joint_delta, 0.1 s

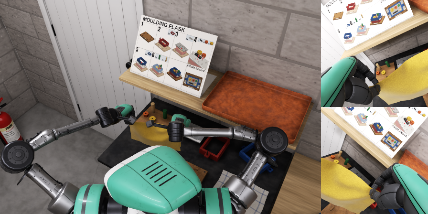R joints 124 45 -92 132 -110 94 -77, 415 -79 1193, 23 8 -97, 94 -27 20, 0, tips 16 50 121, 15 64 125, 6 45 63, -10 43 56, -22 42 51. L joints -17 133 38 124 92 -36 59, 470 108 1195, 16 -18 -97, -94 27 -21, 0, tips 16 -44 122, 16 -58 124, 7 -45 62, -10 -43 56, -22 -42 51. Torso joints 309. Base. Camera -440 -71 2186, 71 4 -70, 1 -100 -4

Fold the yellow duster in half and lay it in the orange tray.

R501501500500502501497500t501507497i502487496m500500500r500500500l501499501 L500501501501499500503500t501490496i502512495m500501501r500500500l501501501 B500500500
